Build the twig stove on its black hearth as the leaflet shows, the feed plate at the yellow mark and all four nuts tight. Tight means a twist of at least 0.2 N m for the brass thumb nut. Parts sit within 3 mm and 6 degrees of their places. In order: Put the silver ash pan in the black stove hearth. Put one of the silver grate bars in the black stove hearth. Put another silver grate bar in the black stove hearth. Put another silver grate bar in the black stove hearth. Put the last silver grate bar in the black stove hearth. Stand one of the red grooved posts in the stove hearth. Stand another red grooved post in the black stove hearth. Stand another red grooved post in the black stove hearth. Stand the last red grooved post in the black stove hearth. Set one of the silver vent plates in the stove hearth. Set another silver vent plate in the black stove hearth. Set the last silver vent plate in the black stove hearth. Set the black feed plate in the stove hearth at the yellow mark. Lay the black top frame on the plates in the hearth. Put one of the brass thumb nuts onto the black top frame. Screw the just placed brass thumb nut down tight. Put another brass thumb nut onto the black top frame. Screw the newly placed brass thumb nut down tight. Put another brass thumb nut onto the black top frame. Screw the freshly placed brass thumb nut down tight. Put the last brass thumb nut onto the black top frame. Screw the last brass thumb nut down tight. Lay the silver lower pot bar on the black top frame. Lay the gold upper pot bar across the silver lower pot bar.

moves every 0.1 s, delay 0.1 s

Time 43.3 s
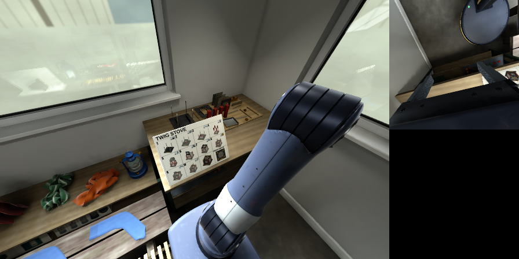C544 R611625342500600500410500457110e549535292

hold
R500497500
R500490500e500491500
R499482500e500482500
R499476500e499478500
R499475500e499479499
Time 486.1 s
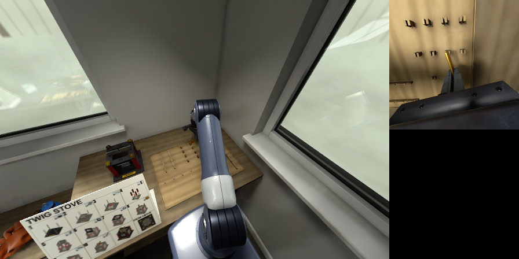C544 R498686413500600500433500574003e508571347

R453483480500484500500
R452483480500484500500
R451483480500484500500
R451483480500484500500
R452483481499485500500
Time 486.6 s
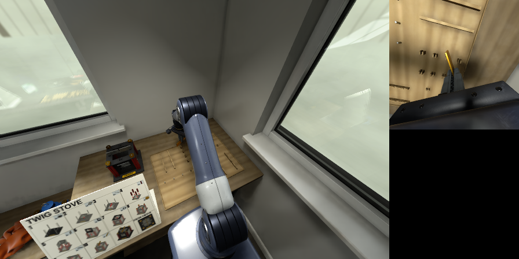C544 R471677402501600500414500550003e494565338

R452482481500485501500
R453483480500485501500
R452483480500484500500
R453483481500484500500
R453483480500484500500
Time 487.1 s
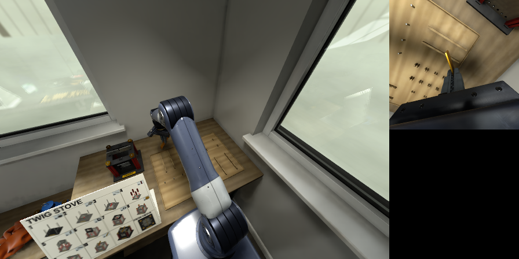C544 R444668392501600500403501523003e482563331

R452483480500485501500
R453484481500485501500
R452483481500484500500
R453482480500485500500
R452482480500485501500
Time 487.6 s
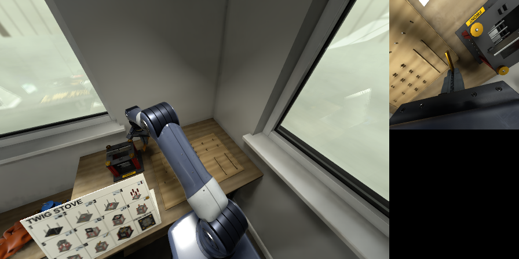C544 R417659381501600500400501493003e470567324

R453483481500484501500
R454483481500484500500
R456485482500486500500
R463494485500488500500
R469504487500490501500
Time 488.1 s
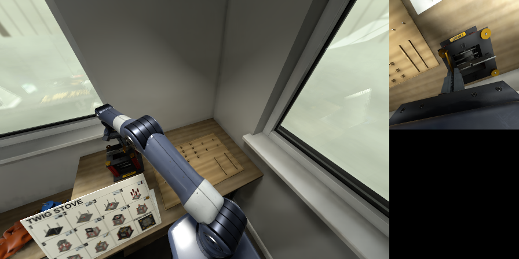C544 R392651371501600500406501465003e457579320

R482513492500494501500
R495515497
R500510500
R501502500
hold
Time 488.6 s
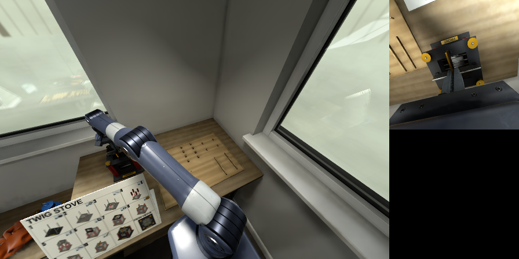C544 R385657369500600500409500458003e454585320

hold
hold
hold
R503498500
hold
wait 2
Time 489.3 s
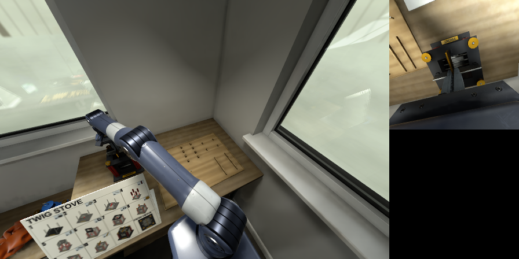C544 R385657369500600500409500458003e454585320

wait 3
R501504500
R501510500
R501511499500499500500
R501509499
R501507499
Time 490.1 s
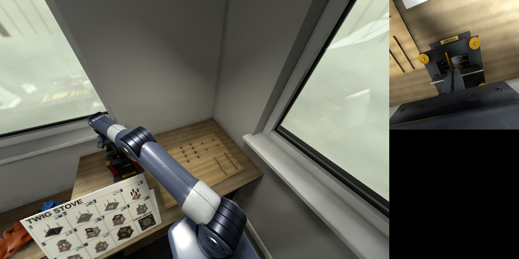C544 R385661369500600500409500458003e454586321

R502505500
hold
hold
R501499499
hold
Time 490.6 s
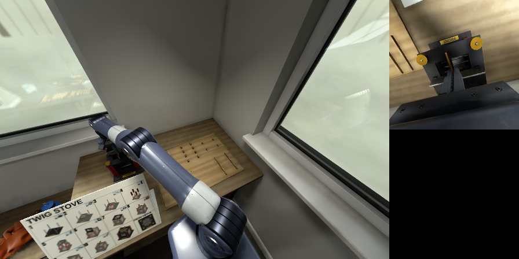C544 R385664369500600500409500458003e453587321

hold
hold
R502501500
R502505500
R501506500
R501505499
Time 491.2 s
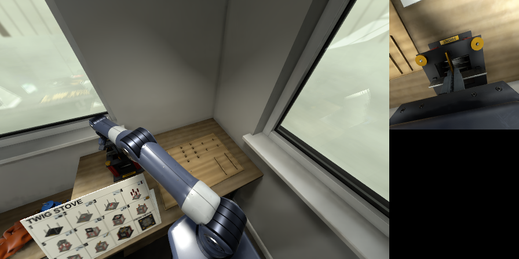C544 R385666369501600500409500458003e453588321

R501502499
hold
hold
R501501500500500501510
hold
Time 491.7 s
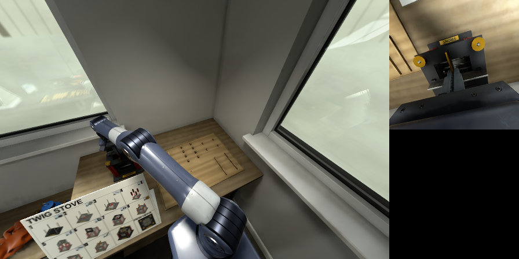C544 R385667369500600499409500458003e453588321

hold
hold
R502498499
hold
hold
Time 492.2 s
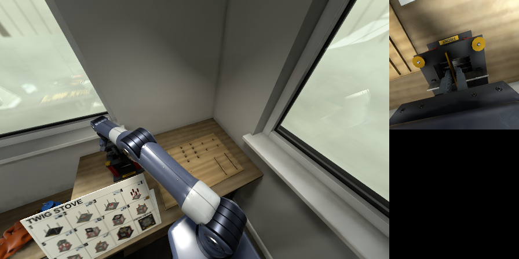C544 R385667369500600500409500458013e453588321

hold
R501491500
R502482500
R503469499
R506462499500498500500
R517470501500493500500
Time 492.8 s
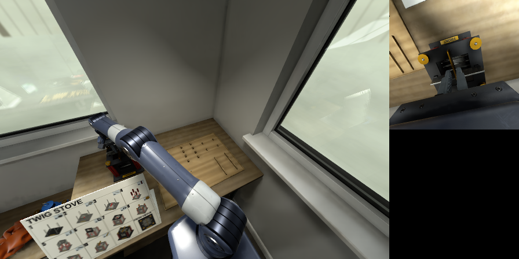C544 R386658369500600500410499457013e455583320

R528483502500489500517
R535498502500486500500
R539509503500483499500
R541515503500482499500
R542517504500482500500
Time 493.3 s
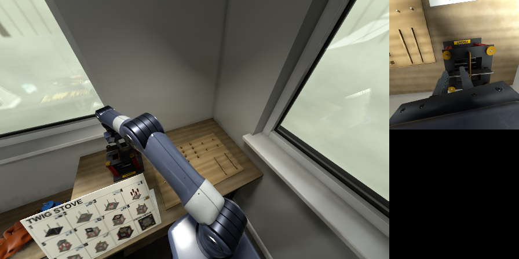C544 R402655370500600500423500436030e466567319

R542516503500483500500
R541516503500483500500
R542516503500482500500
R543516503500482500500
R542516503500482500500
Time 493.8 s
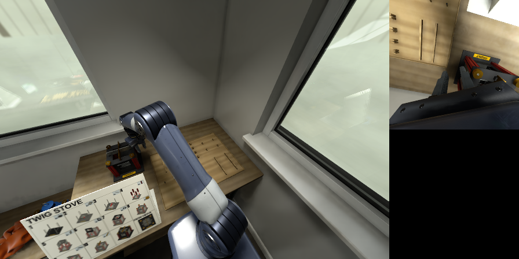C544 R424664372500600499449499414030e476559321

R542516504500482500500
R542516504501482500500
R541516503501483499500
R542517503500482499500
R541516503500482500500
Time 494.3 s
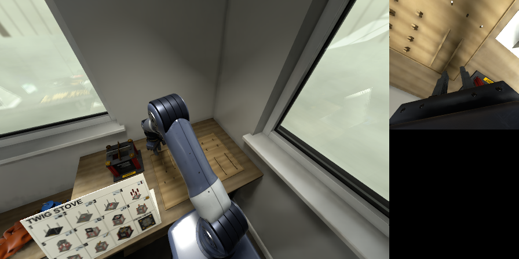C544 R447674374500600500481500402030e485556325

R541516503500483500500
R541516503500483500500
R542517504500482499500
R542516503500482499500
R541516503500482500500
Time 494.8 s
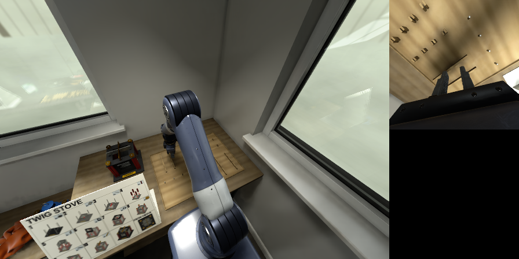C544 R469683376500600499515499401030e494557331

R540516503500483500500
R536516503501485500500
R530515502501487500500
R519514501500491499500
R510514500500496499500
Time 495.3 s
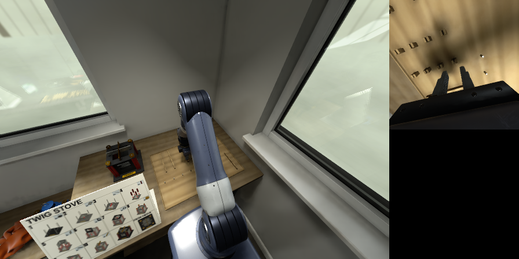C544 R488692378500600500542500409030e501560337

R503509500
hold
hold
hold
hold
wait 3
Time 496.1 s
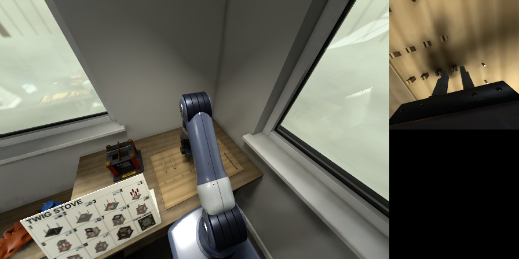C544 R489695378501600500544500410030e501562338

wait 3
R500507499
R499514499
R499517499
R500516498500499501500
R500510499
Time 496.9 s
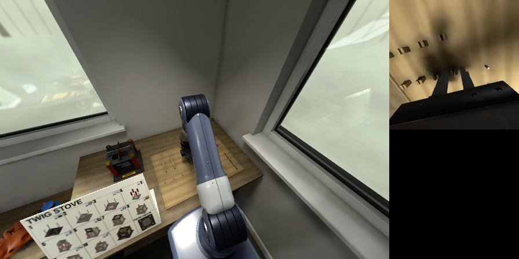C544 R489702378500600500544500410030e500567342

R501503499500500500500
hold
hold
R500499500500500500470
hold
hold
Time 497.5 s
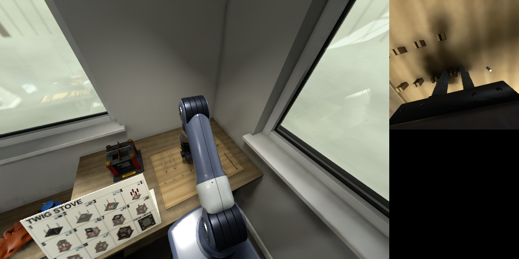C544 R489703378500600500544499410026e500567342

hold
hold
hold
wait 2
R499499502
R496499506
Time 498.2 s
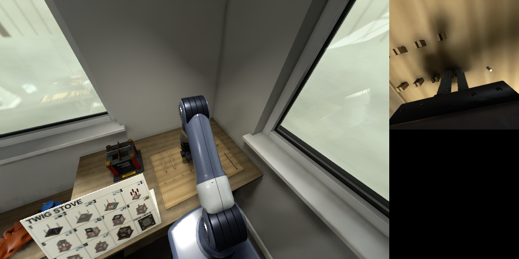C544 R489703378500600499544499410015e500568343

R492499514
R489499519
R487499524
R485499525
R485499526
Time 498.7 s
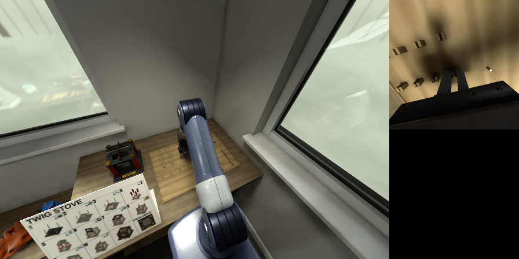C544 R482703389500600499544499410015e497573345

R485498526
R485498527
R485498527
R485498527
R485498526
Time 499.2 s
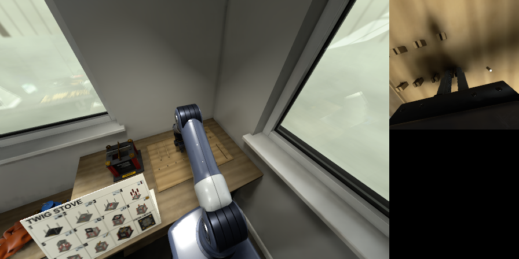C544 R474703403500600499544499410015e494582349

R486498524
R488498521
R492498515
R495498509
R498498504
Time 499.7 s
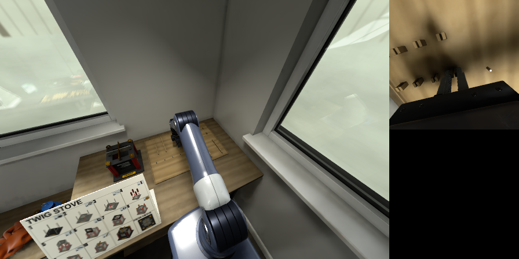C544 R468703413500600499544499410015e492590352

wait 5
R501497499
hold
R501497499
hold
hold
R501497499500500500514
hold
